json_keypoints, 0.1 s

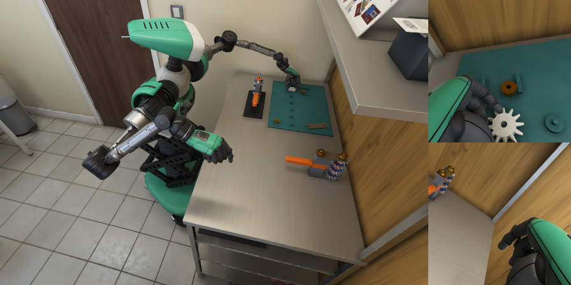R 414 -404 253, 31 1 -95, 95 0 31, 39, tips 15 10 125, 16 84 126, 7 44 74, -10 40 66, -21 39 59. L 648 499 27, 15 -42 -90, -95 -33 0, 28, tips 15 -16 124, 15 -73 126, 6 -44 66, -10 -40 59, -21 -39 54. Base. Camera 542 -860 815, -21 67 -71, 96 30 -1
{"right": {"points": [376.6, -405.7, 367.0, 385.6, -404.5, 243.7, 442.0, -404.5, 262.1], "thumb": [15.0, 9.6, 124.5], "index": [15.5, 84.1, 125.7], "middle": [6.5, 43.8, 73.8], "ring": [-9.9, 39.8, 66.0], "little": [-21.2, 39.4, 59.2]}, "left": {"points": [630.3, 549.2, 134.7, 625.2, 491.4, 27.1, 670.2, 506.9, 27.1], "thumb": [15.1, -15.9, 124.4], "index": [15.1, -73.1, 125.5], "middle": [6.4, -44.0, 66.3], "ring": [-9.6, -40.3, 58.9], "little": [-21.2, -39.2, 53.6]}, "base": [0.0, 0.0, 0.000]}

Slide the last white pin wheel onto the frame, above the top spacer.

{"right": {"points": [376.3, -405.6, 367.3, 385.2, -404.4, 244.0, 441.8, -404.3, 262.5], "thumb": [15.0, 9.7, 124.6], "index": [15.6, 84.3, 125.7], "middle": [6.5, 43.8, 73.9], "ring": [-9.9, 39.9, 65.6], "little": [-21.0, 39.3, 59.2]}, "left": {"points": [630.2, 549.4, 136.7, 632.3, 494.0, 29.1, 663.0, 504.6, 29.1], "thumb": [15.2, -25.6, 123.4], "index": [15.2, -65.1, 123.6], "middle": [6.4, -43.9, 64.0], "ring": [-9.8, -40.4, 58.6], "little": [-21.0, -39.7, 52.5]}}
